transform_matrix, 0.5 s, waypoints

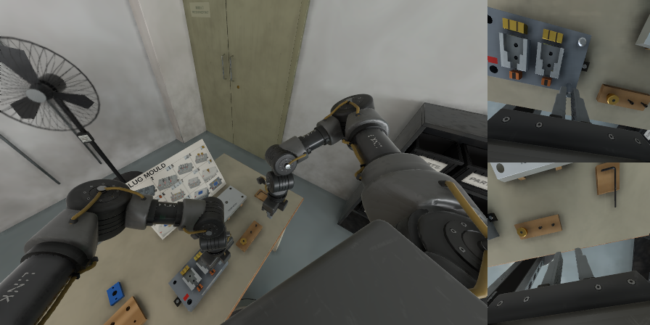R 381 -300 148, 0 0 -100, 42 -91 0, 25. L 336 -47 82, 0 0 -100, 41 -91 0, 11. Base. Camera 124 -37 770, 65 -33 -69, -45 -89 0
right matrix: 0.906 0.422 0.000 0.381 0.422 -0.906 0.000 -0.300 0.000 0.000 -1.000 0.148; gripper: 0.025
left matrix: 0.910 0.414 0.000 0.336 0.414 -0.910 0.000 -0.047 0.000 0.000 -1.000 0.082; gripper: 0.011
base: 0.000 0.000 0.000

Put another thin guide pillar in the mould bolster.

right matrix: 0.906 0.423 0.000 0.380 0.423 -0.906 0.000 -0.300 0.001 0.000 -1.000 0.148
left matrix: 0.910 0.414 -0.001 0.337 0.414 -0.910 -0.001 -0.047 -0.001 0.001 -1.000 0.072; gripper: 0.000
